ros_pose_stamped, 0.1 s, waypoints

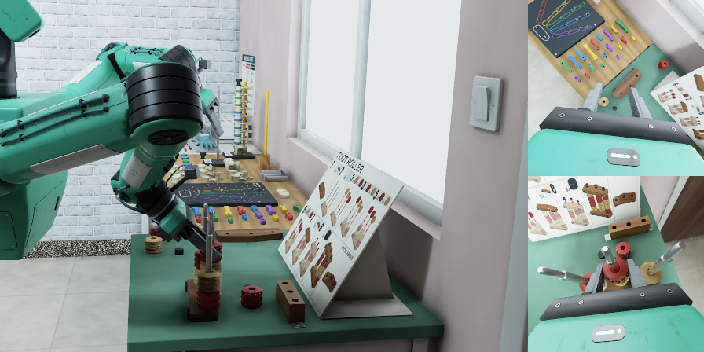R 482 -77 112, 72 6 -69, 8 -100 0, 42. L 468 369 294, 40 41 -82, 71 -70 0, 51. Camera 499 -1318 523, 6 98 -20, 100 -6 3
right_pose: {position: {x: 0.4824, y: -0.0769, z: 0.1121}, orientation: {x: -0.919, y: -0.037, z: -0.393, w: 0.017}}
right_gripper: {position: 0.0417}
left_pose: {position: {x: 0.4676, y: 0.3685, z: 0.2938}, orientation: {x: -0.880, y: -0.368, z: -0.277, w: 0.117}}
left_gripper: {position: 0.0507}

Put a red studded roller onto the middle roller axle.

right_pose: {position: {x: 0.4819, y: -0.0767, z: 0.1133}, orientation: {x: -0.919, y: -0.037, z: -0.393, w: 0.017}}
right_gripper: {position: 0.0517}
left_pose: {position: {x: 0.4678, y: 0.3682, z: 0.2938}, orientation: {x: -0.882, y: -0.366, z: -0.274, w: 0.114}}
left_gripper: {position: 0.0517}
